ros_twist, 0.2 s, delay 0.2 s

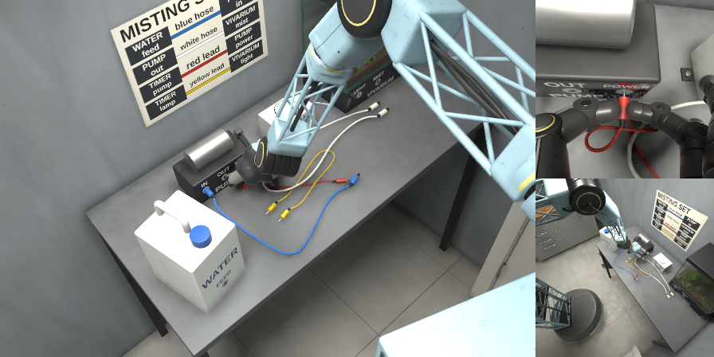R 870 203 51, 64 12 -76, 28 -96 9, 5, tips 0 -16 159, 30 95 176, 0 12 161, -30 95 176. Camera -18 392 1106, 61 -17 -78, -36 -93 -8

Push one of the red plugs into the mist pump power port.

twist: {linear: {x: -0.020, y: -0.014, z: -0.023}, angular: {x: 0.16, y: -0.37, z: 0.10}}
gripper: {position: 0.018}
thumb: {thumb_x: 0.000, thumb_y: -0.020, thumb_z: -0.005}
index: {index_x: 0.000, index_y: 0.077, index_z: -0.046}
middle: {middle_x: 0.000, middle_y: 0.020, middle_z: -0.005}
ring: {ring_x: 0.000, ring_y: 0.069, ring_z: -0.038}
